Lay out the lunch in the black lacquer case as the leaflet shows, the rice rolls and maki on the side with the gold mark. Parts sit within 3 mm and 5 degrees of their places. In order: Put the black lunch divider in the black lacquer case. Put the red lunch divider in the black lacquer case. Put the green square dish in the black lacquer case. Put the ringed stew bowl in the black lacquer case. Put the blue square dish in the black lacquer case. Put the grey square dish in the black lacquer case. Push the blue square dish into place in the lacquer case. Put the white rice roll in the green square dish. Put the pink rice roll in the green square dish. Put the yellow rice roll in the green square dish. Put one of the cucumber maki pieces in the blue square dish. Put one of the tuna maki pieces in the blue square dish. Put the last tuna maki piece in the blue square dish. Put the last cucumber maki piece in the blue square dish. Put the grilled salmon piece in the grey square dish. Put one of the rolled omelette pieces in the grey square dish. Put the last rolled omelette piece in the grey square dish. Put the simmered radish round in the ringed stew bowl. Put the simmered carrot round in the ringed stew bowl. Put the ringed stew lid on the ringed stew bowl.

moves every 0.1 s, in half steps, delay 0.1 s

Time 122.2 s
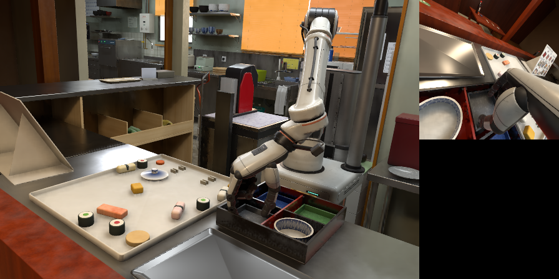C516 R530612458500600500401500489037t521526676i521607678m509562605r486557594l470555585e587489549

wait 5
R499474503
R502448506
R514434519
R533440538
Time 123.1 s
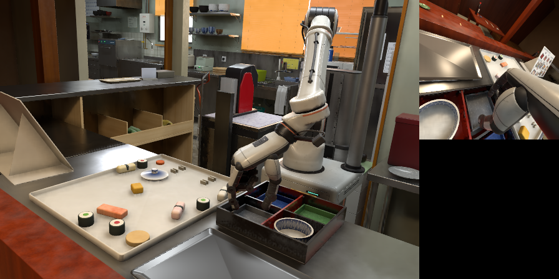C516 R530605459500600499401500489037t521526676i521607678m509562605r486557594l470555585e588488552

R552464560
R563492574502502499500
R563510574
R555516565
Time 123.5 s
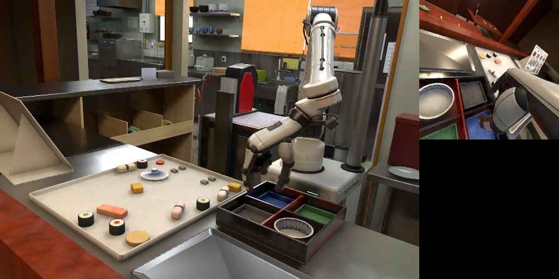C516 R542599471499600499401499490037t521526676i521607678m509562605r486557594l470555585e593486568

R541518550
R528514537
R514508519
hold
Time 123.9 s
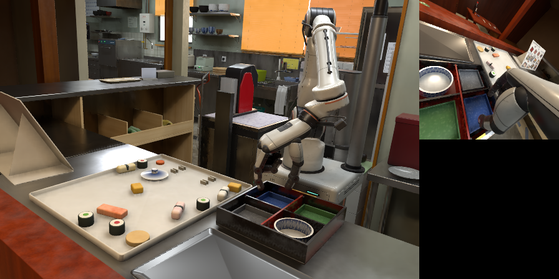C516 R550602481499600499401499490037t521526676i521607678m509562605r486557594l470555585e595486579

hold
hold
hold
hold
hold
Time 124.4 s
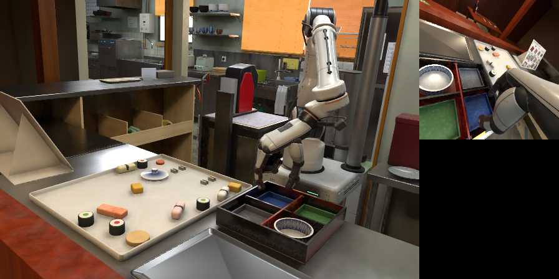C516 R550602481500600500401500490037t521526676i521607678m509562605r486557594l470555585e595486579

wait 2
R499514503
R501530502
R500536500
R500534500
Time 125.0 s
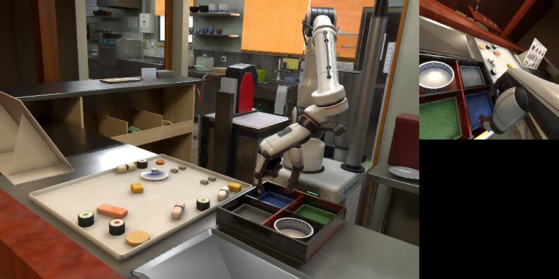C516 R550606481500600500401500490037t521526676i521607678m509562605r486557594l470555585e594486577

R500532500
R499530503t500497500i500503500
R499518503t500491500i500508500
R498504504t500490500i500508500
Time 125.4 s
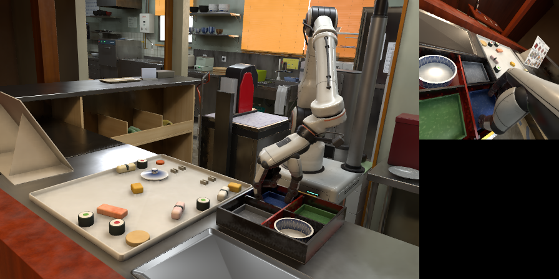C516 R550613481501600500400501490039t521525676i521609678m509562605r486557594l470555585e594486571

R498498504498498501500t500491500i500507500
Rt500492500i500506500
Rt500491500i500508500
Rt499490500
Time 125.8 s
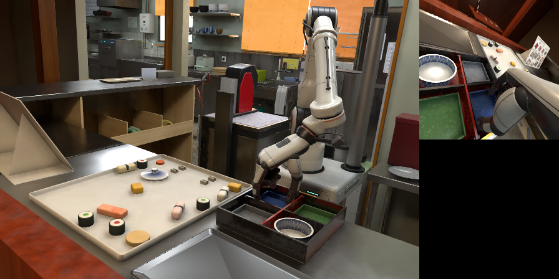C516 R550613482500600499401500489044t522521676i522611678m509562605r486557594l470555585e594486571

Ri499510500
Rt499490501
R498498501
R496498500t499489501i499511501
Ri499512500
R497500502t499488500i499513500
R497498502
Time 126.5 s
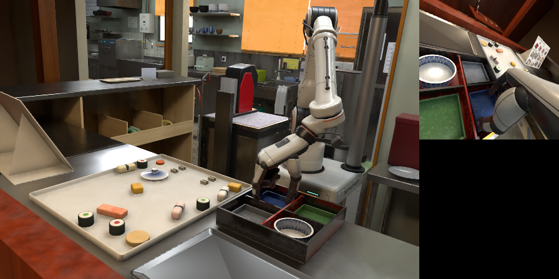C516 R550613481500600499401500489044t521521677i521611678m509562605r486557594l470555585e594486571

R498496501t500502500i500499500
R498496501t500504499i500496499m500500499r500500499l500500499
R498494501t501510499i501491499m500500496r500500496l501500496
R498492501t501514498i501487499m500499495r500500496l501501496
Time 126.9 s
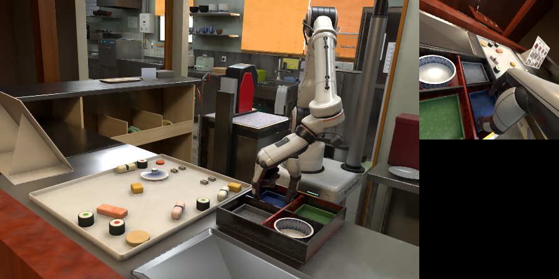C516 R549613481500600499401500489040t521523677i522608678m509562605r486557593l469555584e594486572

Rt501512499i501489499m500500495r500500496l501501496
Rt499496501i499505501m500500504r500500503l500500503
R501498502m500500503r500500503l500500503
Rm500500503r500500503
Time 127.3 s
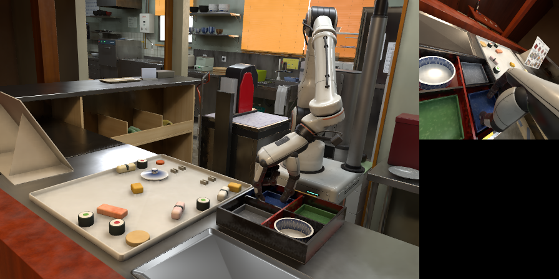C516 R549612481500600500401500489030t522531676i522603678m509562603r486557591l470556582e594486572

Rt500497500m500500502r500500502l500500501
Rr500500501
R500500500
R501500497
R500498496
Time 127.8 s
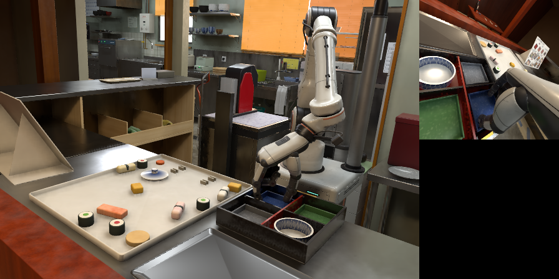C516 R550612481500600500401500489037t521526677i521607678m509562605r486557594l469556584e594486572

hold
hold
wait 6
R500502500
R499504498
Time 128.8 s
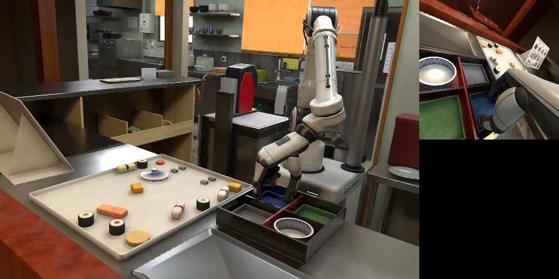C516 R550612481500600500401500489037t521526677i521607678m509562605r486557594l469556584e594486572

R500502496
R500500496
R501498497
R501498497
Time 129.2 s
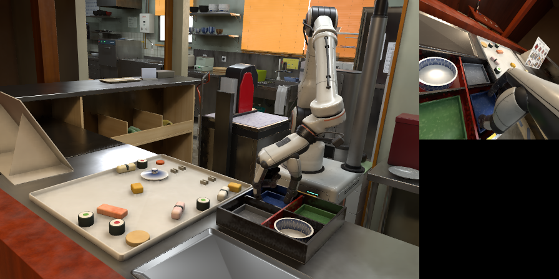C516 R550612480500600500401500489037t521526677i521607678m509562605r486557594l469556584e594486570

hold
hold
hold
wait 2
R499476503t500499500
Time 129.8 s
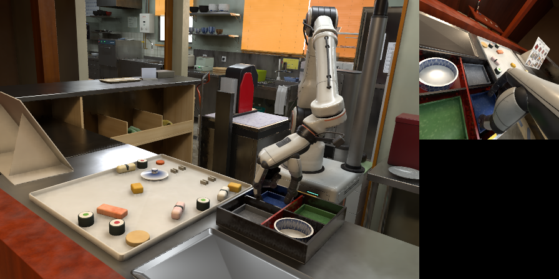C516 R550612479500600500401500489037t521526677i521607678m509562605r486557594l469556584e594486570

R497452502500502500500t500503500i500497500
R483434511500506500500t500509500i500491500
R463434521502510499500t500513500i500488500
R434456534502518499500t500502500i500496500
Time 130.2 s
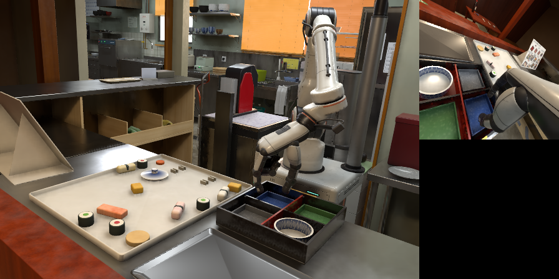C516 R546600481500600499400500493025t521534677i521599678m509562605r486557594l469556584e595486578

R413484543500526500500t500505499i500494499m500500499r500500499l501500499
R407504547501528502500t500501500i500497500m499500500r499500500l501500500
R408510546501526502500t500504500i500495500
R416516543502526503500t500503500r500500501
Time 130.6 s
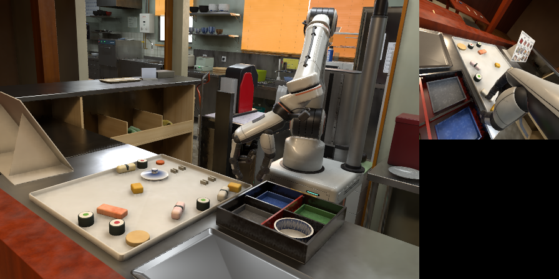C516 R529598489501600499401501510020t521537676i522595678m509561605r486557593l470556584e596486578

R427518539500522504500i500496499r501500500
R444516531500518504500t501508498i501492498m500501497r500501496l500500497
R462512522500512504500t500499500i500499500m500501500r499500500l500499500
R479506511500506504500t500503499i500497499m500500499r500500499l500500499
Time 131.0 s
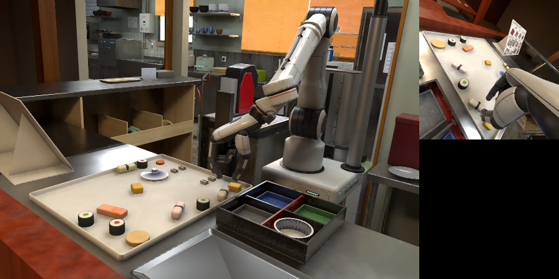C516 R515602497501600499403501525011t522543675i523589677m509562603r486558592l470556583e594486571

Rt500506499i501494499m500500496r500501497l501501497
R501500502501502502500t500499500i500501500m499500502r500500501l501500501
R501500502t500501500i500499500m499500501r500500501l501500501
Rt499495502i499506502m500500503r500500503l500500503
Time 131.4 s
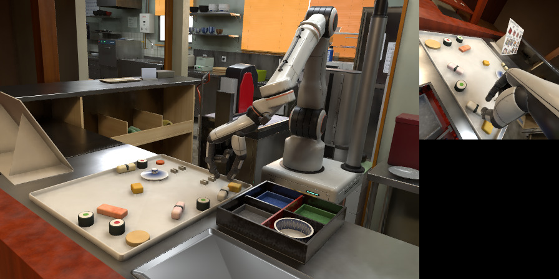C516 R513602497500600499404500527009t522544675i523588677m508562603r486557592l470556583e593486570

Ri499504501m500500502l500500501
Rr500500501
Rt500499500i500501500
Rm499500500
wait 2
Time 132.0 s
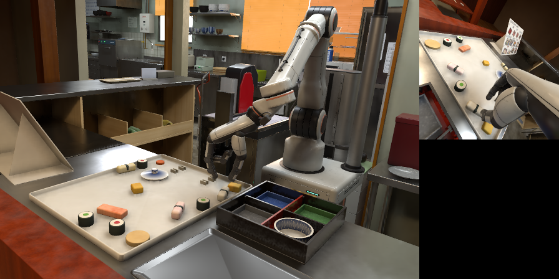C516 R513602497499600499404500527015t521540677i523592678m507562606r486557593l470556584e593486570

Rm499500500
R500506496500498500500i501500500
R499516484500494500500m499500500
R499526479500494500500
R499528487i501501500
R500528493500498500500i501501500m499500500
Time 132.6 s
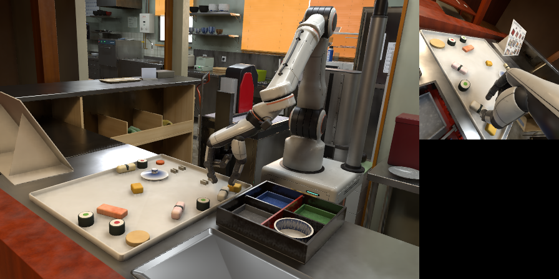C516 R513607494500600500403500524015t521540677i524592678m507562606r486557593l470556584e590486565

R502528499i501501500
R499522503
R498510504
R497502502
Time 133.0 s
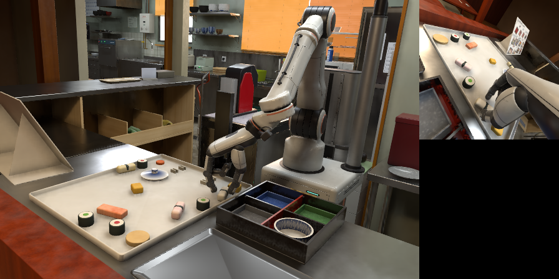C516 R513612494500600500403500523015t521540677i526592678m506562606r486557593l470556584e589486562

Rm499500500
hold
Rt500503500
Rt500508500i500495500
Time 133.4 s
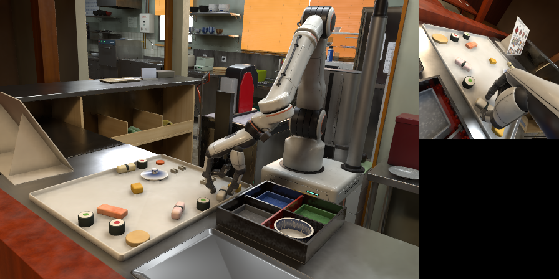C516 R512612494500600500403500523015t521541677i526592678m505562606r486557593l470556584e589486562

Rt500511500i501491500m499500500
Rt500505500i501491500
Ri499499499
Rt501505498i498497498m501500497r500500497l501500498
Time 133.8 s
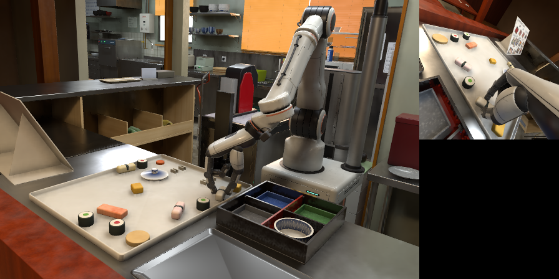C516 R512612494500600500403500523007t521546677i527588679m504562606r486557593l470556584e589486562

Rt501506498m502499495r500500496l501500496
Rt501507498i498495498m502499495r500500496
Rm502500495r500500496l501501496
Rm501500495r500500496l500501497
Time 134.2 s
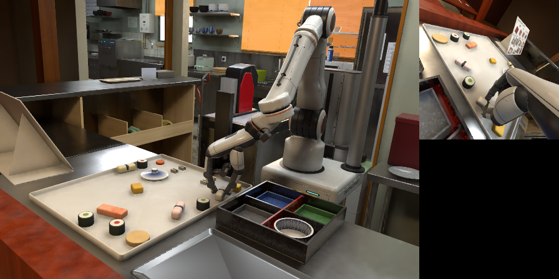C516 R512612494500600500403500523006t521548676i524588678m507561601r486557589l470556580e589486562

Rm501500496r500501496l500501497
R498496501m501501497l500501498
R498476501i499495499m501501497r499502498l500501498
R504452500
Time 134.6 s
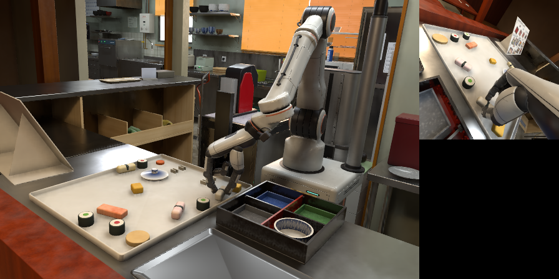C516 R512612494500600500403500523006t521548676i524588678m509562596r486558585l470557577e589486562

R528442487500506500500
R554448473500510500500
R576460459500514500500t500505499
R589472453501516497500
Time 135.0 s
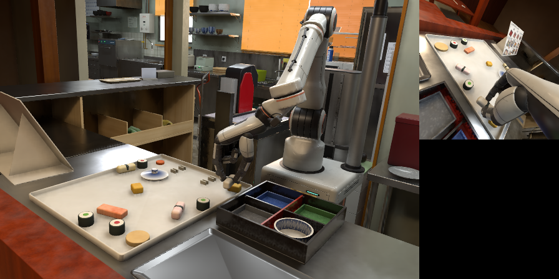C516 R520600490498600499404499528006t521548676i523588678m509562594r486559584l469558576e592486567

R594482450501518497500
R594488450501518497500
R594492450500518496500
R594496450500518496500t499505499
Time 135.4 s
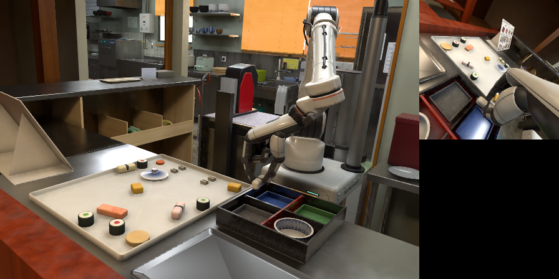C516 R541596479498600499409498541005t520548676i523588678m509562594r486559584l469558576e592486562

R596504449500518496500
R596508449500516496500
R587510455500516496500
R579510460500514496500
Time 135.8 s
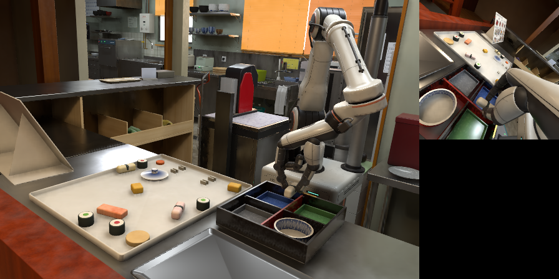C516 R561597468498600499415499553005t518548677i523588678m509562594r486559584l469558576e593488550

R561510469500510496500
R542506481500508496500
R522504491
hold
